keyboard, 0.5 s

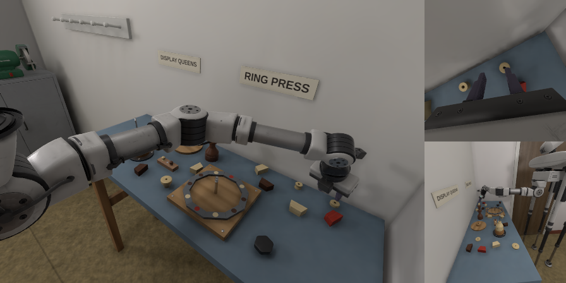R 391 448 460, 37 88 29, 61 0 -79, 42. Base. Camera 498, 2 52 85, 100 -5 0

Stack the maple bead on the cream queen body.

> d22 f4 s7 z3
